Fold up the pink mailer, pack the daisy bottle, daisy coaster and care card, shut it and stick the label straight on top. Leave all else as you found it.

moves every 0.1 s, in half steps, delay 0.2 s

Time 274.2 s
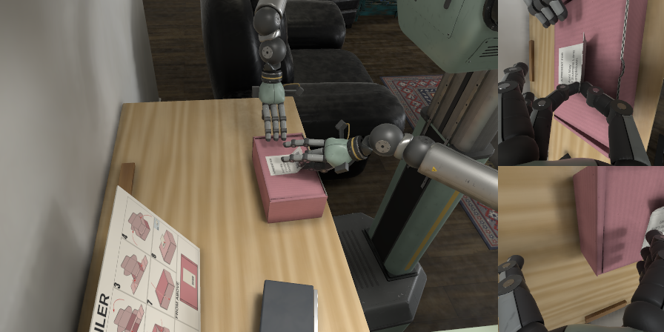C546 R522688477501595468515468406126t500411636i523588638m500588638r477587638e536586564 L545684431430566527570571508000t500506645i523423646m500494646r477423646e644632350

R513510425504496501500e460522429 L501500499e493500496
R510516439506500500500
R508518460504500501500
R507516479504500501500
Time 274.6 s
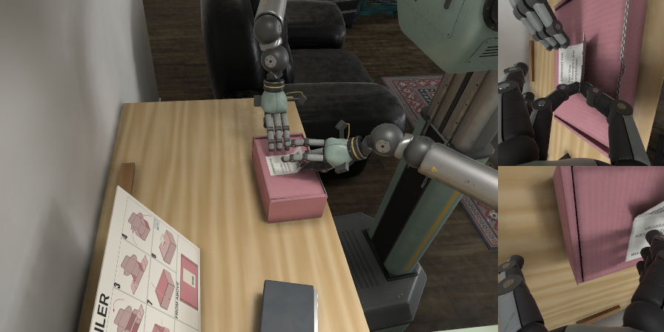C546 R523689467502595469516469406126t500411636i523588638m500588638r477587638e530588554 L545684431430566527570571508000t500506645i523423646m500494646r477423646e644632350

R504516493
R503516500
R501516504 L501500501
R500518506 L501500501
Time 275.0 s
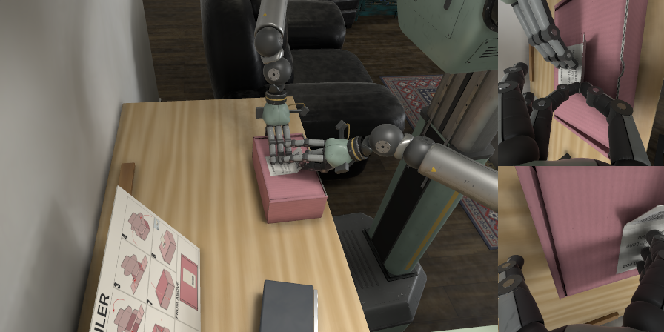C546 R524693460502596473516473405126t500411636i523588638m500588638r477587638e527592546 L545684431430566527570571508000t500507645i523423646m500494646r477423646e644632349

R501522507i500498501 L503498503t500488494m500520488r500499499
R501524507i500496502 L503500503t500486493m500523486
Ri500494503m500496503r500495503 Lt500484491m500526483r500500499
Ri500492505m500494505r500493505 Lt500482490m500529480
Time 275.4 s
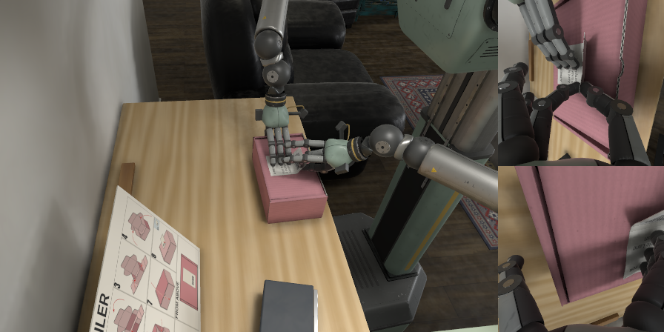C546 R524696460502595470517470406126t500411636i523592635m500591635r477592635e528593548 L546684431430566526570571508000t500507645i523423646m500494646r477423646e643632349

Ri500490506m500492506r500492506 Lt500480489m500532478
Ri500489507m500491506r500491506 Lt500480488m500533476
Ri500488507m500490506r500490506
Ri500487507m500489506r500489506 Lm500533477
